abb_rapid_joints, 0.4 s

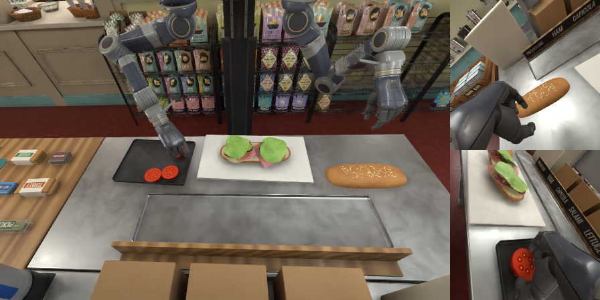R joints 83 72 -115 109 75 -39 -19, 397 -232 3, 0 -1 -100, 70 71 -1, 35, tips 15 13 109, 15 82 110, 6 43 75, -10 40 66, -21 39 59. L joints 79 40 -40 112 45 -101 -8, 402 425 156, 0 0 -100, -100 -9 0, 18, tips 15 -24 124, 15 -69 125, 6 -43 74, -10 -40 66, -21 -39 60. Torso joints 531. Base. Camera 941 6 617, -67 -7 -74, -5 100 -5
T_ROB_R: MoveAbsJ [83.3,71.6,-114.8,108.8,75.3,-38.7,-19.1], vmax, fine, tool0;
T_ROB_R: g_MoveTo 34.7;
T_ROB_R: Set_thumb [15.4,13.0,109.2];
T_ROB_R: Set_index [15.1,82.0,109.6];
T_ROB_R: Set_middle [5.9,43.3,74.6];
T_ROB_R: Set_ring [-9.9,40.2,66.2];
T_ROB_R: Set_little [-21.2,39.4,59.1];
T_ROB_L: MoveAbsJ [79.0,39.6,-39.9,111.8,44.8,-101.3,-7.7], vmax, fine, tool0;
T_ROB_L: g_MoveTo 17.5;
T_ROB_L: Set_thumb [14.8,-23.8,124.0];
T_ROB_L: Set_index [15.2,-69.4,125.1];
T_ROB_L: Set_middle [6.2,-43.3,74.0];
T_ROB_L: Set_ring [-9.8,-40.5,65.7];
T_ROB_L: Set_little [-21.4,-38.8,59.5];
Set_torso [531.1];
Set_base [0.0,0.0,0.0];

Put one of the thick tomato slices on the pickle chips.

T_ROB_R: MoveAbsJ [82.5,71.2,-115.3,108.0,74.5,-39.0,-18.4], vmax, fine, tool0;
T_ROB_R: g_MoveTo 13.3;
T_ROB_R: Set_thumb [16.1,27.1,106.7];
T_ROB_R: Set_index [17.1,66.5,106.1];
T_ROB_R: Set_middle [6.0,43.4,69.9];
T_ROB_R: Set_ring [-9.9,40.2,61.6];
T_ROB_R: Set_little [-21.2,39.4,56.1];
T_ROB_L: MoveAbsJ [78.9,39.8,-39.9,111.8,44.8,-101.4,-7.6], vmax, fine, tool0;
T_ROB_L: g_MoveTo 17.0;
T_ROB_L: Set_thumb [14.8,-23.9,124.0];
T_ROB_L: Set_index [14.7,-69.7,125.0];
T_ROB_L: Set_middle [6.1,-43.5,74.3];
T_ROB_L: Set_ring [-9.8,-40.4,65.4];
T_ROB_L: Set_little [-20.9,-38.9,59.7];
Set_base [0.0,-0.1,0.0];
